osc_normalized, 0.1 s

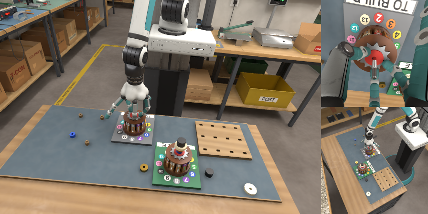R 466 -122 113, 0 0 -100, 70 72 0, 33, tips 0 -24 146, 107 -35 135, 14 20 146, -14 20 146, -107 -35 134. Base. Camera 1102 -19 639, -80 0 -60, -6 99 8

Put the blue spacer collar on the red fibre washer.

[0.000, 0.001, 0.004, 0.000, 0.000, 0.000, 0.54, 0.000, 0.006, 0.000, 0.005, 0.001, -0.007, 0.000, 0.000, 0.000, 0.000, 0.000, 0.000, 0.000, 0.000, 0.000, 0.000, 0.000, 0.000]
